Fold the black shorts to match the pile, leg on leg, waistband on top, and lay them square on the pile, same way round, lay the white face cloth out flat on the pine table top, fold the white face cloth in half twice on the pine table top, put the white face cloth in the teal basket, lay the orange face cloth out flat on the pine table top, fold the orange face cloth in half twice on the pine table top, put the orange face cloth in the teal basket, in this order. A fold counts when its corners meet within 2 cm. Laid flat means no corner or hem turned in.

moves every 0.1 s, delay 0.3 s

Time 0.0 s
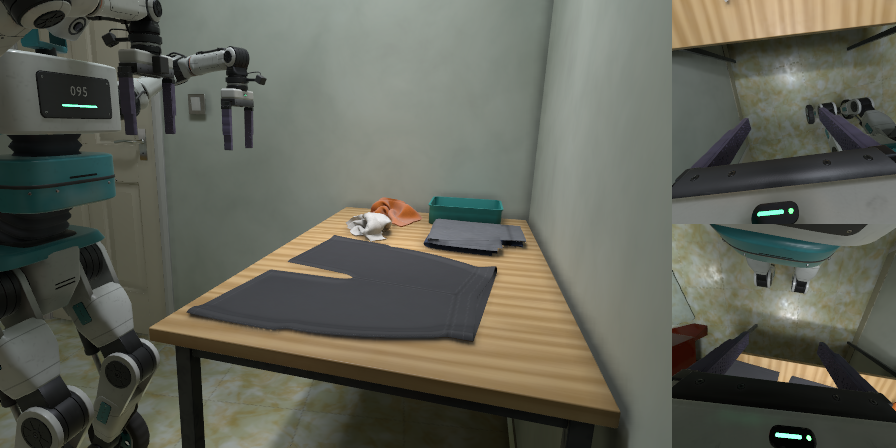C512 R395507515500600500526500597128e381451442 L426520605500600500474500403128e365457649

hold
B505500500
B517500500
B533500500
B546500500
B553500499
B554500499
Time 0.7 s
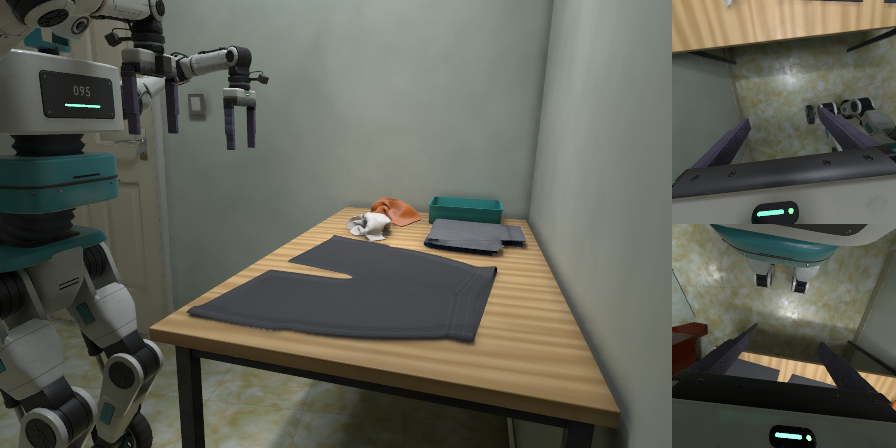C512 R399507514501600500526500597128e384451441 L430520604500600500474500403128e368457648

B548500500
B537500500
B522500500
B509500502
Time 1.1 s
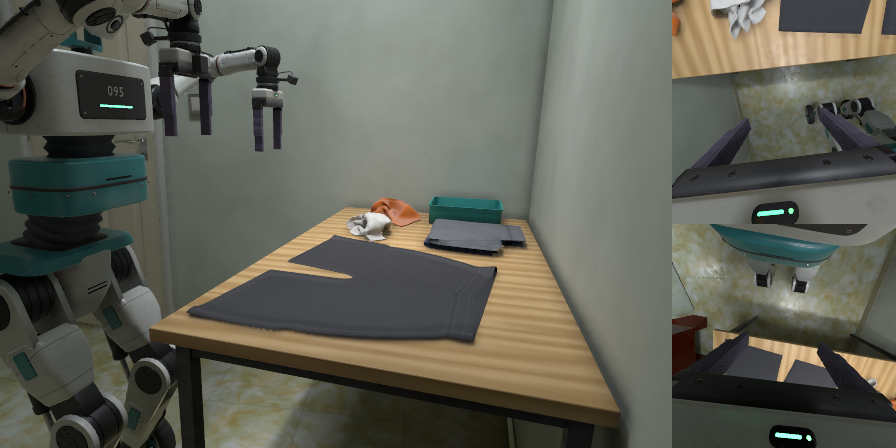C512 R421507508500600500526500596128e404451436 L453520598500600500474500403128e389457642

B508500512
B517500527
B530501542
L502502501 B541502554
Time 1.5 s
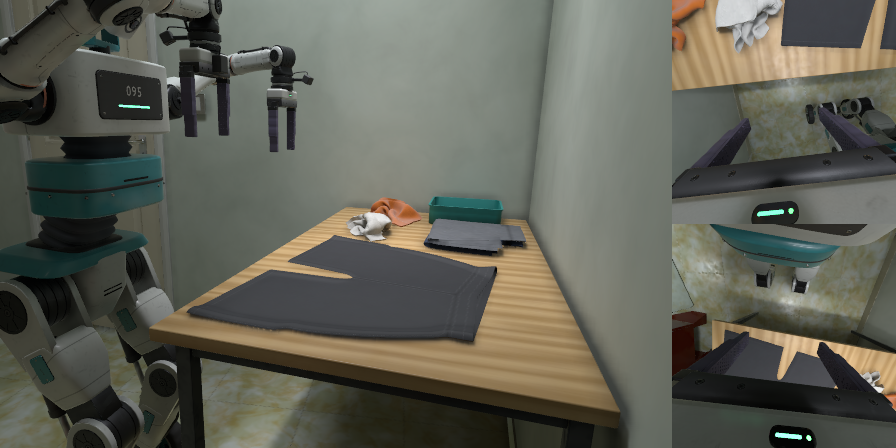C512 R430507506500600500526500597128e416451433 L461520596500600500474500403128e400457639

B548503563
R500500501 B552503569
B552503570
R500500501 B550503568
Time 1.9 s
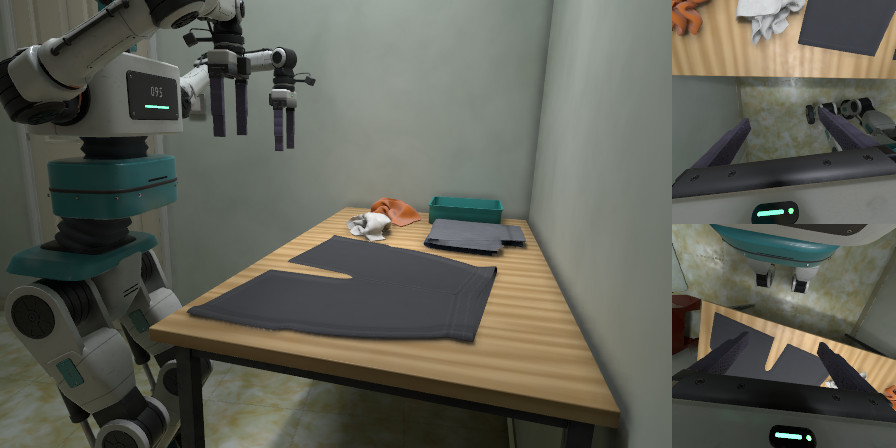C512 R444507514500600500512500599128e436451438 L462520607500600500488500401128e396458641

B545503561
B538502552
B528501539
B517501524
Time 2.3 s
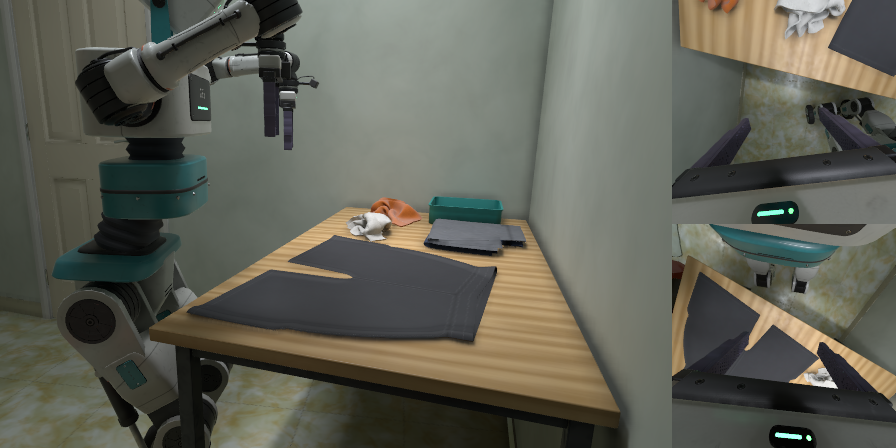C512 R465507529500600500491500600128e473451454 L463520625500600500509500400128e391458644

R499500499 L499499499 B507500509
R499500499 L500499499
hold
hold
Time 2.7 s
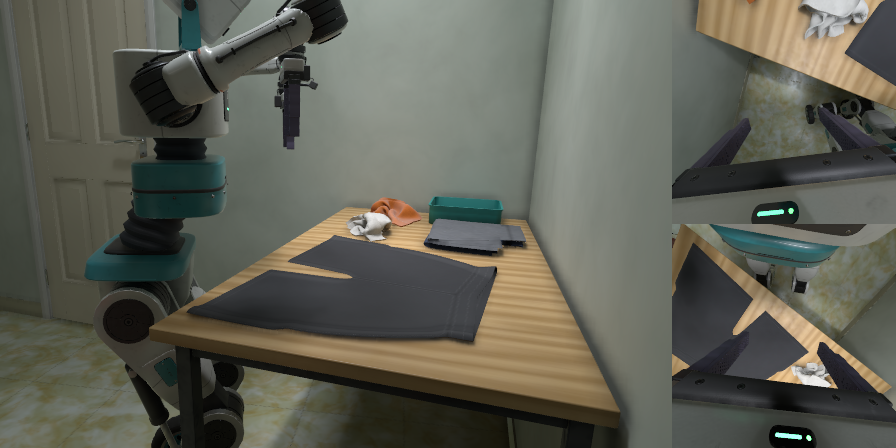C512 R473507539500600500481500598128e492451467 L462520633500600500519500402128e387458645

hold
R506500499500501499500
R514501496500502498493
R523502493500503498500
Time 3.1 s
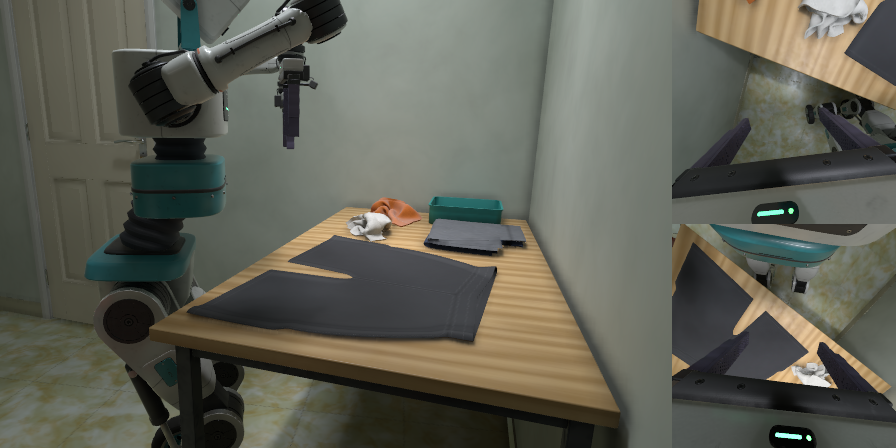C512 R473507538500600500481500598128e492451466 L462520633500600500519500402128e388457645

R530503492500503497486
R537505490500504495500
R543506489499506494493
R545508488499506494500
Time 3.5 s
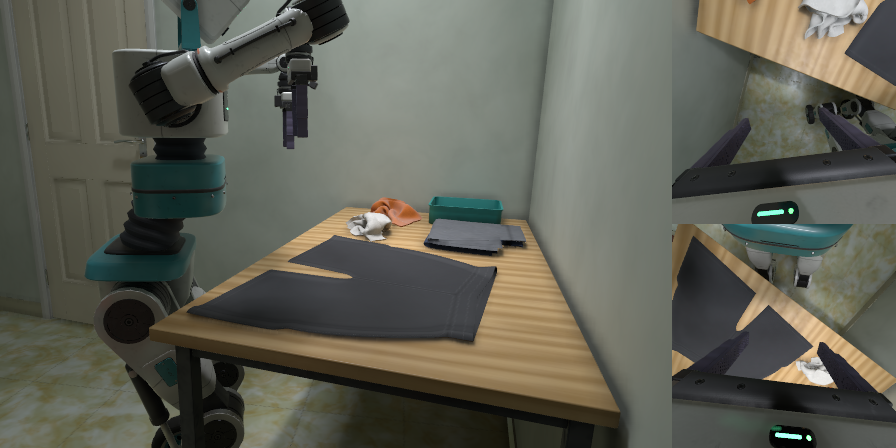C512 R480508536503600500484500599120e493452464 L462520633500600500519500402128e388457645

R544510487500506494493
R544511487500506494500e502504487
R543512487500506494493
R543513488500506494500
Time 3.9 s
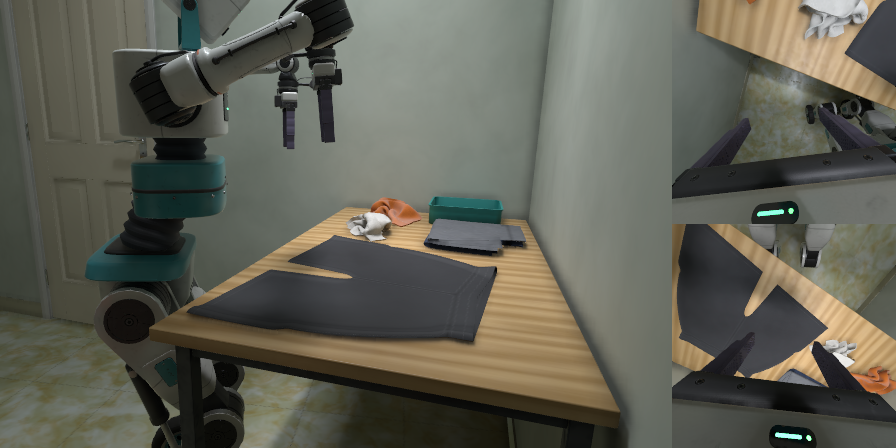C512 R499511531510599499492502600100e495455458 L462520633500600500519500402128e388457645

R543515487499506493492
R542516487499506493500
R541517488500506493493
R541518487500507493500
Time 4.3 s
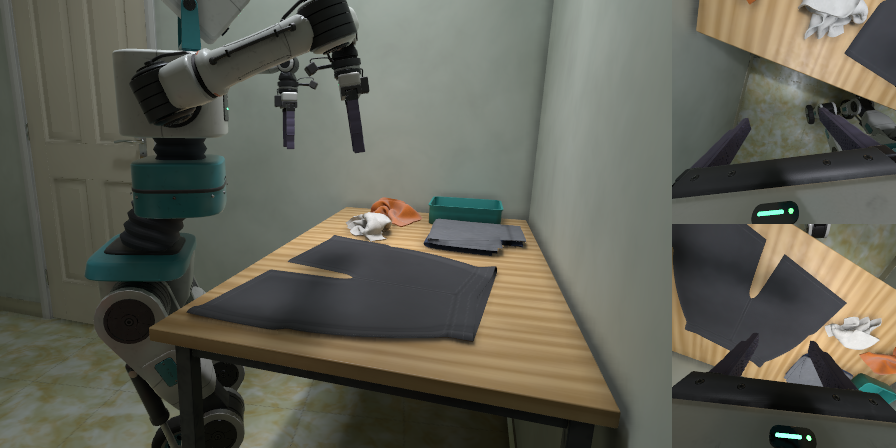C512 R518516525518598497502503600085e496458453 L462520633500600500519500402128e388457645

R540519487500507493492
R539521488500506494500
R539522487500506493492
R539522487500506493500
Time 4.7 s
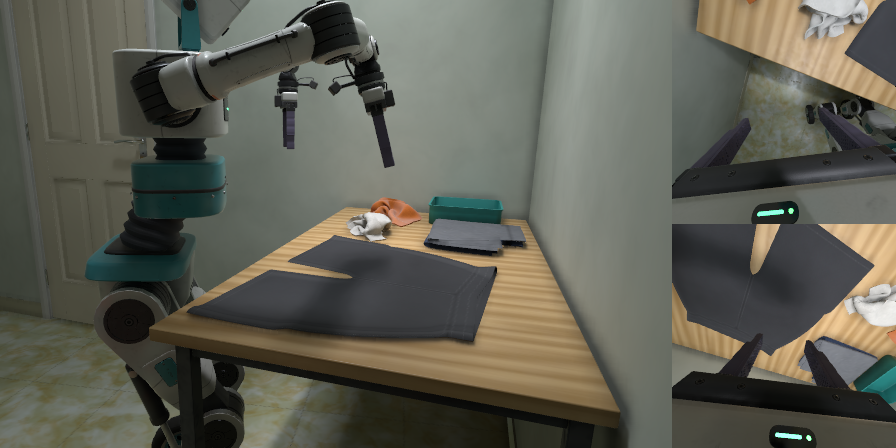C512 R536524519527596494512503599070e498462451 L462520633500600500519500402128e388457645

R538523487500507493491
R537524487499507493500
R536525488499507493497
R535526488500506493500
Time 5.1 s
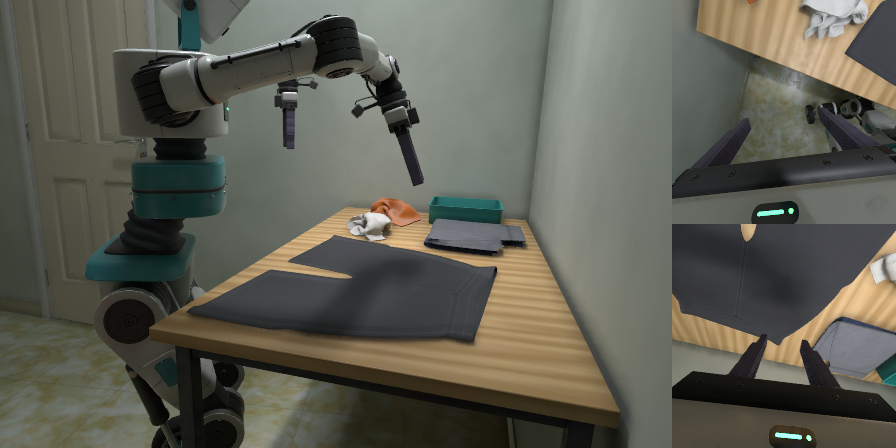C512 R553534513535593490522502598053e500468450 L462520633500600500519500402128e388457645

R534527488499505494500
R532529488499505495500
R529532489499505495500
R527534488499504496500
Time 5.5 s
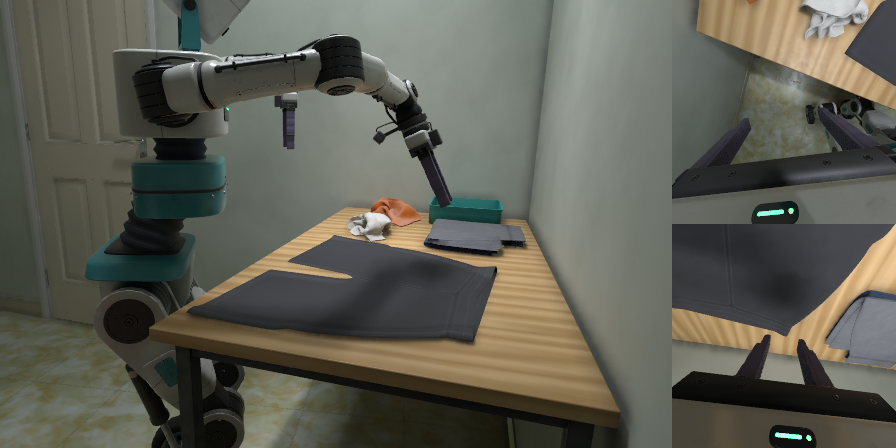C512 R569545507543589485532501595050e501475453 L462520633500600500519500402128e388457645

R525535489499504496500
R521532490499503496500
R517528492499503497500
R512520495500502497500
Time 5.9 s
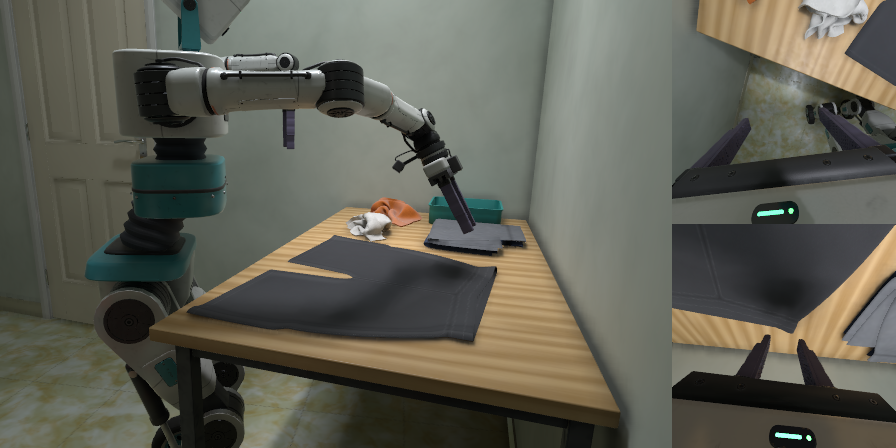C512 R581559501546586480539501592050e502484458 L462520633500600500519500402128e388457645

R508514497500501498500
R504507499
hold
R500500500
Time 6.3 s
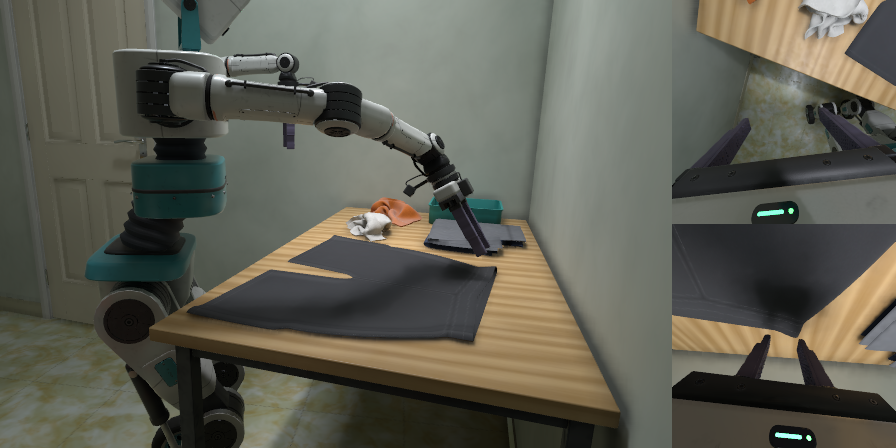C512 R588570498549584477542500591050e502493464 L462520633500600500519500402128e388457645

hold
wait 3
L500502500499499500500
L500505501498499499500
L501508501496498498500
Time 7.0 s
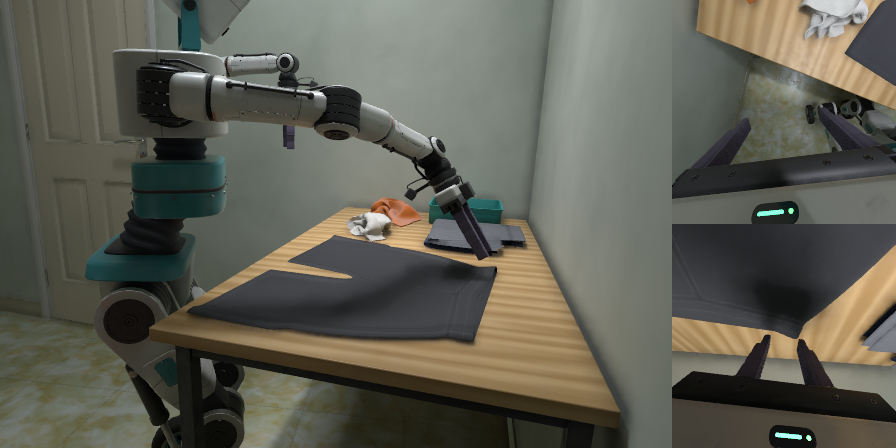C512 R589571498549584477542500591050e502494465 L462520633500600500519500402128e388457645

L502511500495497498500
L503515500494497498500e497522507
L505519497492497498500e498527508
L507522494491497497500e501531508
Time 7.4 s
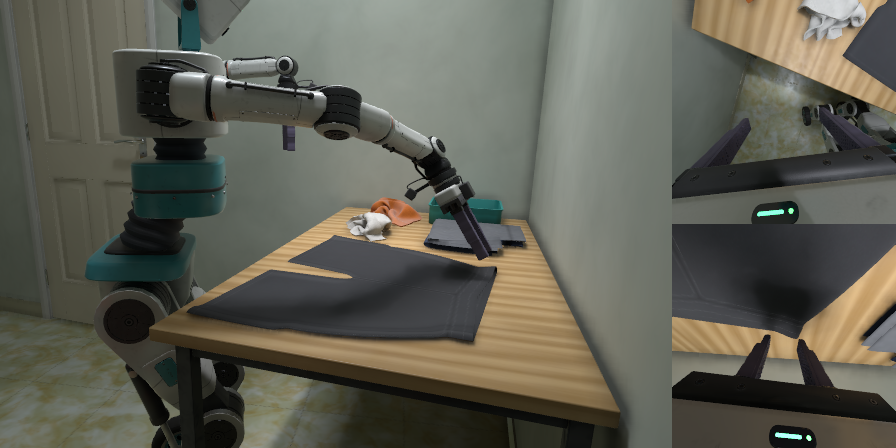C512 R589571498549584477542500591050e502494465 L462522633502600496521495402128e387460646

L510525490490498497500e504535508
L515527484490500498500e510537508
L519528478490502498500e517536508
L522528471490504498500e521538505
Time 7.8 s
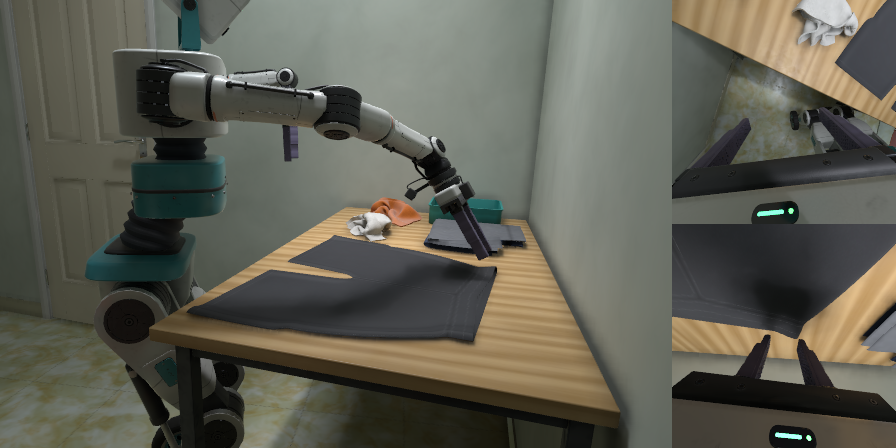C512 R589571498549584477542500591050e502494465 L465531631506598483525482405128e386472649

L525525465491506498500e529535504
L528524460492507499500e535531501
L530520455494510499500e542526498
L528518452497512499500e546520495
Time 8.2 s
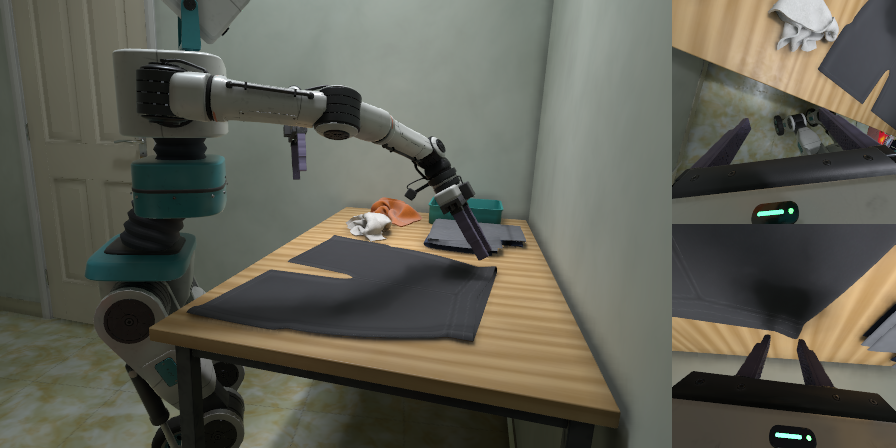C512 R589571498549584477542500591050e502494465 L473543620507594468521467408128e393488652

L527514451499513499500e547511493
L525510452501514498500e548506490
L523508455504514498500e549499487
L520507459507514498500e549493484
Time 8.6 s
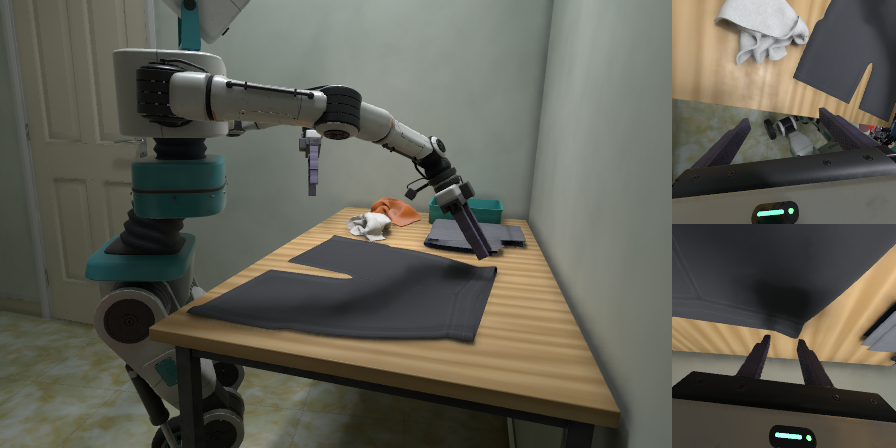C512 R589571498549584477542500591050e502494465 L485552600502592460505460409128e411500651

L517505465509514497500e543487484
L515504472510513497500e540482482
L514502478511512497500e535479482
L512501483511510497500e530479482
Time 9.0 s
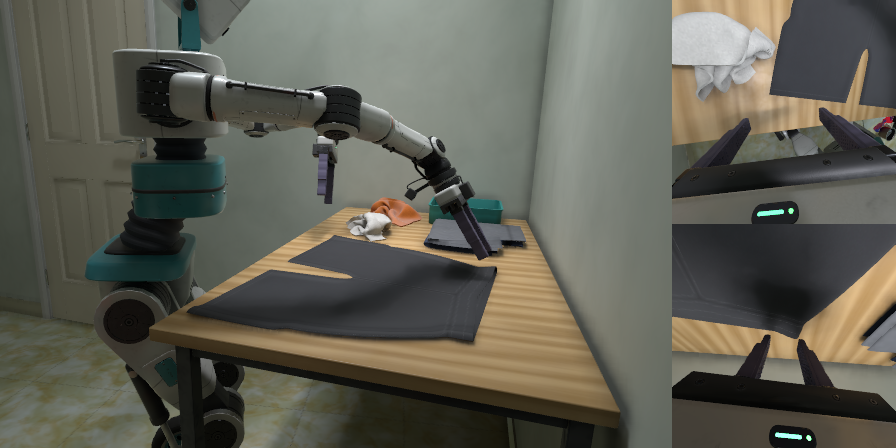C512 R589571498549584477542500591050e502494465 L495555581495595468484467407128e433500645

L511501489511509496500e525479483
L510501494510508496500e520481484
Re500498500 L509500497509506497500e516482486
L507499498508504498500e512485489
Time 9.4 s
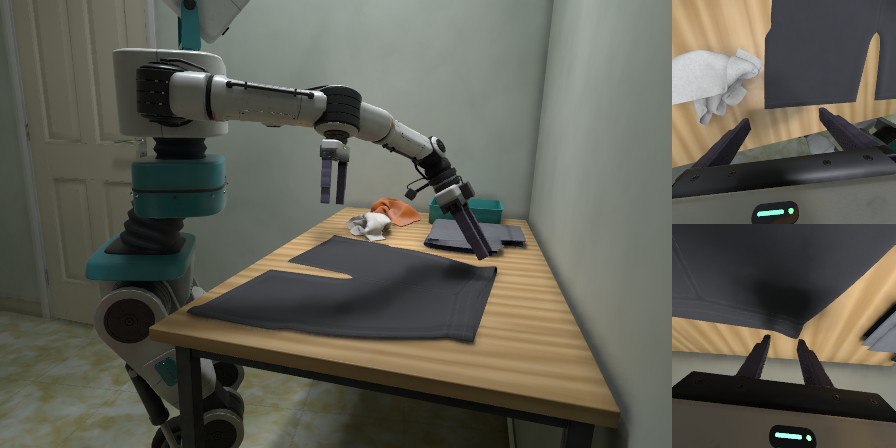C512 R589571498549584477542500591050e502494465 L500556572496599485467484407128e449492636

L505499499506503498500e507490493
Le504491495
L501500500501501500500
hold
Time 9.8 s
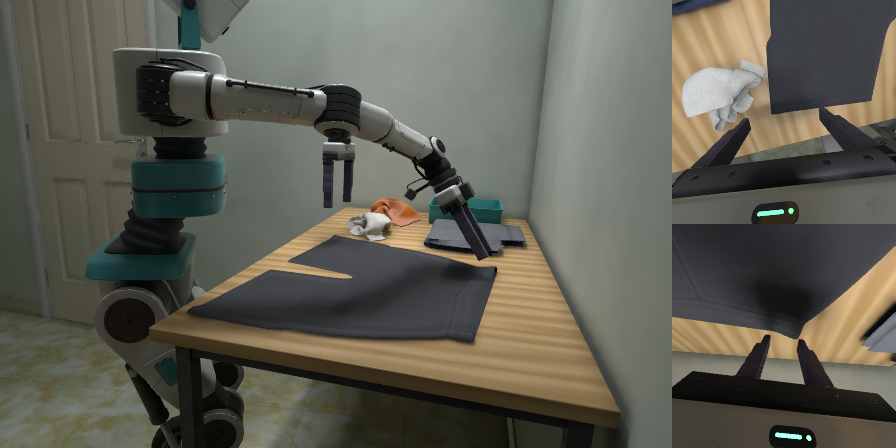C512 R589571498549584477542500591050e502494465 L504556570499600498459498409128e456484630

hold
hold
hold
R500501500 L500504500500500500490
R500502500 L500508499500500500468
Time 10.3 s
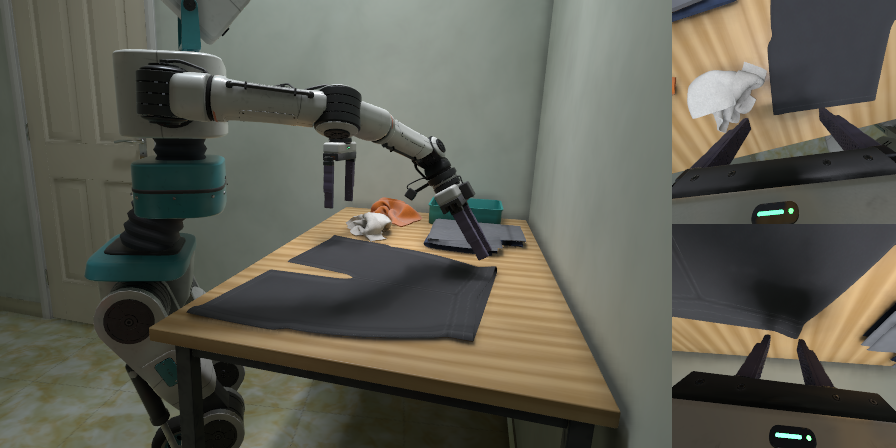C512 R589571498549584477542500591050e502494465 L504556571500600500457500410128e458482629

R500503500 L501513498
R500504500 L502518498500500499460
R500506500 L502523498500500499460
R500507500 L501526498500500500460
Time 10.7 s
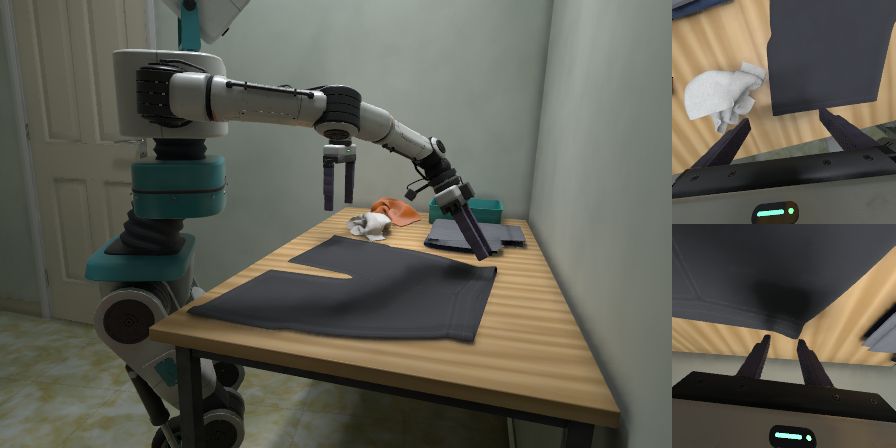C512 R589572498549584477542500591050e502494465 L504559570500600500457500410128e458482629

R500508500 L502526498500500500462
R500508499 L502526498
R499508499 L502523498
R499508500 L502520499
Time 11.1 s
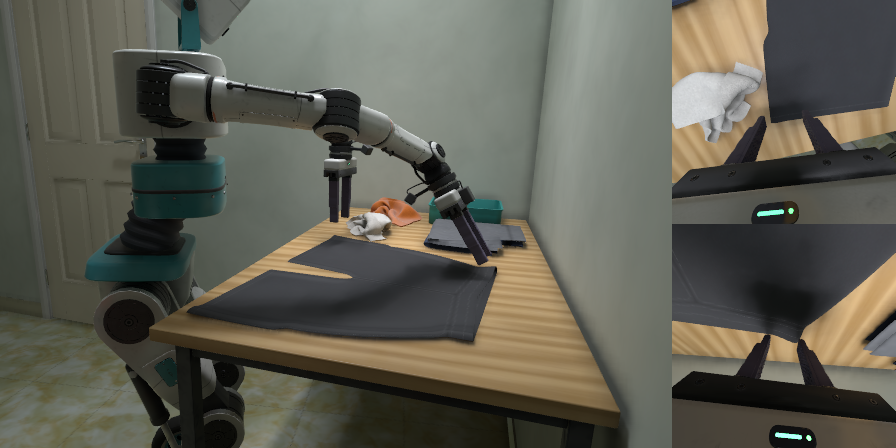C512 R589574497549584477542500591050e501495466 L505569569500600500457500410057e459487627

R500507500 L501515499
R500504500 L500510499
L501504500
hold
